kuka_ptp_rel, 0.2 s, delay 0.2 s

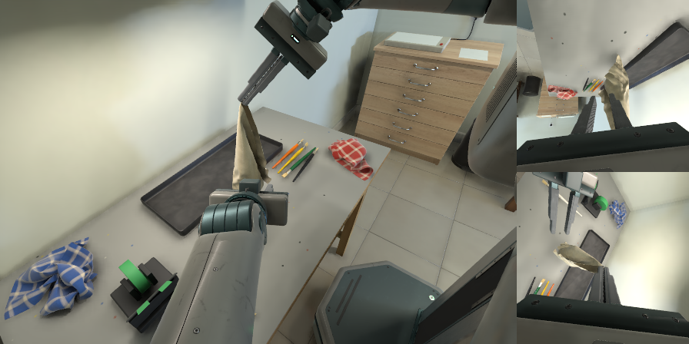R joints 89 3 -81 121 -127 94 -1, 525 165 1145, 57 32 -76, 70 29 65, 1. L joints 43 82 -75 135 72 -17 -10, 445 233 968, 41 -71 -57, 86 51 -1, 32. Torso joints 779. Base. Camera 194 531 1378, 48 -56 -67, -79 -61 -5

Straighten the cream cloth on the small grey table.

R: PTP_REL {A1 0.34, A2 -0.03, A3 0.36, A4 -0.11, A5 0.47, A6 0.11, A7 -0.12}
R: GRIP(0.0)
L: PTP_REL {A1 -7.55, A2 -3.89, A3 7.24, A4 2.53, A5 -12.65, A6 -6.94, A7 12.54}
L: GRIP(27.6)
SET_torso({t1 -4.0})
